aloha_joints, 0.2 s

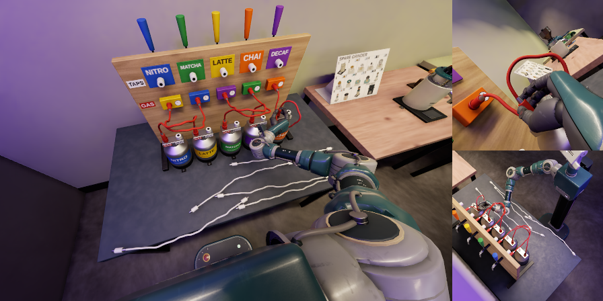R joints 36 50 -71 84 -39 -95 -165, 594 -423 213, 94 -33 0, -32 -92 24, 8, tips 21 43 122, 25 68 127, 3 64 127, -10 43 56, -22 42 51. Torso joints 730. Base. Head -16 56. Camera 121 -24 719, 53 -15 -83, -28 -96 0
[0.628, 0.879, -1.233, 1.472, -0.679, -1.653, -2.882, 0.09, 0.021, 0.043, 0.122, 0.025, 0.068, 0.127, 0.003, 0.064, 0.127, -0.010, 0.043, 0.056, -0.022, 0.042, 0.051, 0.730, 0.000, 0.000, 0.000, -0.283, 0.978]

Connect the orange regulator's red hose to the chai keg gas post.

[0.626, 0.882, -1.229, 1.478, -0.672, -1.656, -2.880, 0.01, 0.020, 0.073, 0.104, 0.020, 0.039, 0.116, 0.005, 0.039, 0.114, -0.010, 0.043, 0.056, -0.022, 0.042, 0.051, 0.730, 0.000, 0.000, 0.000, -0.283, 0.977]
